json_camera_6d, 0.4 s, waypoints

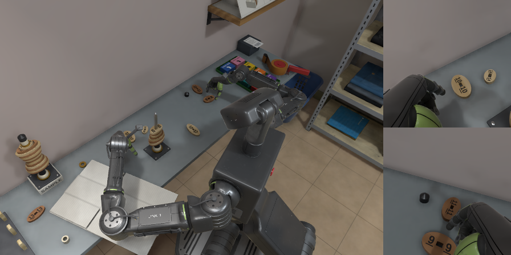R 113 -187 1623, -34 78 52, -61 -61 51, 39, tips 15 10 125, 15 84 126, 6 44 74, -10 40 66, -21 39 59. L -283 80 1313, 23 45 86, 63 61 -48, 65, tips 15 8 124, 15 -101 125, 6 -44 74, -10 -40 66, -22 -39 60. Base. Camera 1123, 6 -67 -74
{"right": {"position": [0.113, -0.187, 1.623], "rotation": [-0.712, 0.146, -0.687, -0.612, -0.609, 0.506], "gripper": 0.039, "thumb": [0.015, 0.010, 0.125], "index": [0.015, 0.084, 0.126], "middle": [0.006, 0.044, 0.074], "ring": [-0.010, 0.040, 0.066], "little": [-0.021, 0.039, 0.059]}, "left": {"position": [-0.283, 0.080, 1.313], "rotation": [0.740, -0.656, 0.147, 0.632, 0.605, -0.484], "gripper": 0.065, "thumb": [0.015, 0.008, 0.124], "index": [0.015, -0.101, 0.125], "middle": [0.006, -0.044, 0.074], "ring": [-0.010, -0.040, 0.066], "little": [-0.022, -0.039, 0.060]}, "base": [0.000, 0.000, 0.000]}

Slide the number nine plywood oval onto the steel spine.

{"right": {"position": [0.103, -0.175, 1.639], "rotation": [-0.720, 0.142, -0.679, -0.602, -0.613, 0.511], "gripper": 0.039, "thumb": [0.015, 0.010, 0.125], "index": [0.015, 0.084, 0.126], "middle": [0.006, 0.044, 0.073], "ring": [-0.010, 0.040, 0.066], "little": [-0.021, 0.039, 0.060]}, "left": {"position": [-0.283, 0.080, 1.314], "rotation": [0.740, -0.656, 0.146, 0.632, 0.605, -0.485], "gripper": 0.065, "thumb": [0.014, 0.008, 0.124], "index": [0.015, -0.101, 0.126], "middle": [0.006, -0.044, 0.074], "ring": [-0.010, -0.040, 0.066], "little": [-0.021, -0.039, 0.060]}, "base": [0.000, 0.000, 0.000]}
